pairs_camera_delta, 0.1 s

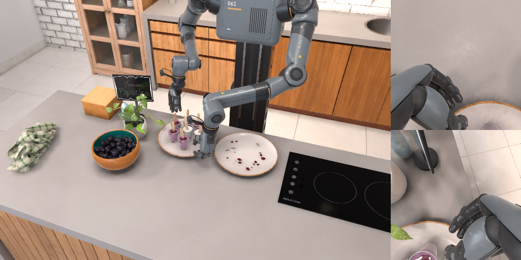R -99 -103 1598, 10 99 -9, -29 11 95, 20, tips 16 29 124, 25 65 125, 6 66 125, -14 66 121. L 4 75 1392, -39 18 90, -22 -97 10, 21, tips 17 -28 124, 25 -65 125, 6 -65 125, -14 -66 121. Camera 1031, -3 -77 -64

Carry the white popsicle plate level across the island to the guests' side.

R: position x=+1 y=+6 z=+26 rotation rx=-1.6 ry=+3.7 rz=+2.7 grip=+1 thumb thumb_x=+0 thumb_y=+0 thumb_z=+0 index index_x=+0 index_y=+0 index_z=+0 middle middle_x=+0 middle_y=+0 middle_z=+0 ring ring_x=+0 ring_y=+0 ring_z=+0 | L: position x=-4 y=+8 z=+12 rotation rx=+1.5 ry=-1.2 rz=-0.9 thumb thumb_x=-1 thumb_y=+0 thumb_z=+0 index index_x=+0 index_y=+0 index_z=+0 middle middle_x=+0 middle_y=+0 middle_z=+0 ring ring_x=+0 ring_y=+0 ring_z=+0
